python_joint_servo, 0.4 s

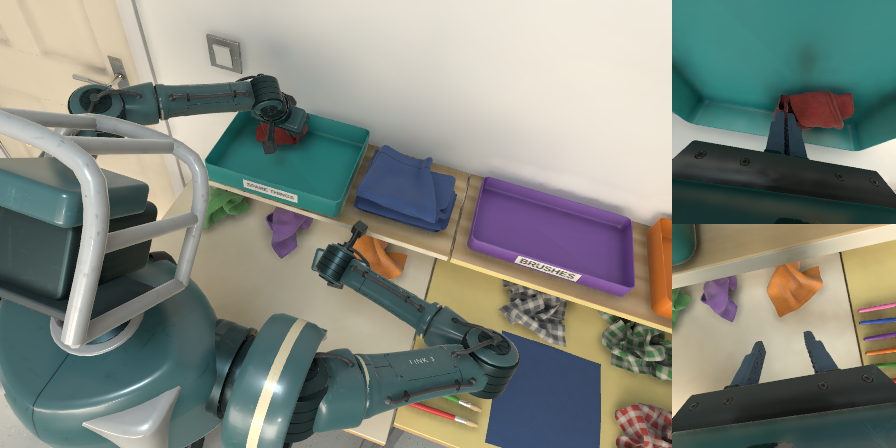R joints 64 57 -88 127 37 -73 75, 436 -196 251, 51 3 -86, 5 -100 0, 55. L joints 99 7 -107 59 81 -60 -127, 675 25 386, 52 -6 -85, 8 100 -2, 3. Torso joints 500. Base. Camera -127 -306 1167, 59 14 -80, 33 -94 7
right.servo_j([1.118, 0.992, -1.534, 2.218, 0.645, -1.275, 1.306])
right.gripper.move(0.055)
left.servo_j([1.735, 0.130, -1.860, 1.032, 1.421, -1.045, -2.212])
left.gripper.move(0.003)
torso.move(0.500)
base.move(0.000, 0.000, 0.000)

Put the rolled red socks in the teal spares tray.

right.servo_j([1.119, 0.992, -1.534, 2.218, 0.647, -1.276, 1.305])
left.servo_j([1.774, 0.200, -1.876, 1.076, 1.461, -1.041, -2.251])
left.gripper.move(0.004)
